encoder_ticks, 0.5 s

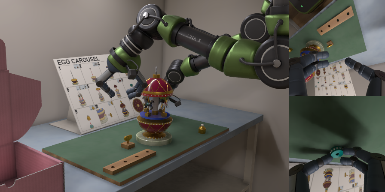R joints -6 25 41 -28 -32 -93, 674 -137 18, 27 39 -88, -64 76 14, 17, tips 0 -17 128, 12 20 130, -12 14 128. L joints 0 -11 119 -24 -70 -117, 487 232 203, 28 -20 -94, 58 82 0, 35, tips 0 27 129, 12 -26 131, -12 -25 130. Torso joints 780. Base. Camera -168 923 422, 62 -75 -22, -77 -64 3
1981,2332,2518,1725,1685,993,17,0,-17,128,12,20,130,-12,14,128,2043,1918,3400,1779,1251,719,35,0,27,129,12,-26,131,-12,-25,130,780,0,0,2048

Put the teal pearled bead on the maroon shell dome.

1946,2215,2883,1830,1453,855,19,0,-18,129,12,17,130,-12,18,130,2042,1919,3399,1779,1251,720,35,0,27,129,12,-25,131,-12,-25,131,780,0,0,2048
